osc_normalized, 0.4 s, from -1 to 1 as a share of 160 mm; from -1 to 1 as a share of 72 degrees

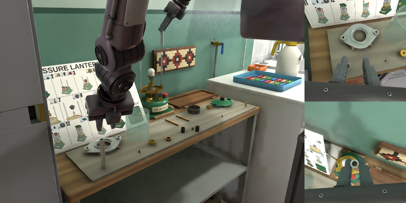R 578 -23 378, 52 25 -81, 44 -90 0, 13. L 315 432 144, 57 -16 -81, -28 -96 0, 28. Base. Camera -243 740 433, 72 -61 -33, -65 -76 0

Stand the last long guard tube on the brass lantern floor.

[0.103, 0.011, -0.068, -0.001, 0.001, 0.019, 0.83, -0.053, 0.103, -0.025, -0.002, 0.000, -0.011, 0.49, 0.000, 0.000, 0.000]
